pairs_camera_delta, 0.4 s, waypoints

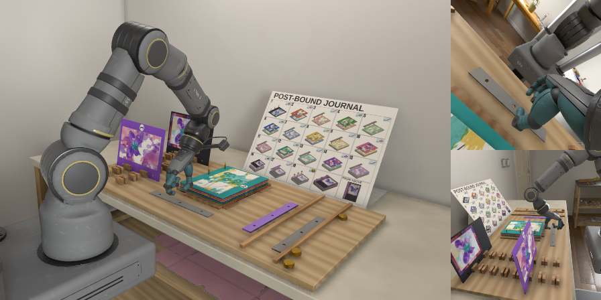R -119 112 965, -5 96 28, -62 19 -76, 18, tips 14 18 91, 14 61 91, 5 37 62. Base. Camera 1254, 5 -96 -28

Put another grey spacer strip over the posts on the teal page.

position x=-2 y=+25 z=+7 grip=+1 thumb thumb_x=+0 thumb_y=+0 thumb_z=+0 index index_x=+0 index_y=+0 index_z=+0 middle middle_x=+0 middle_y=+0 middle_z=+0 | base forward=+0 left=+0 turn_left=+0.0
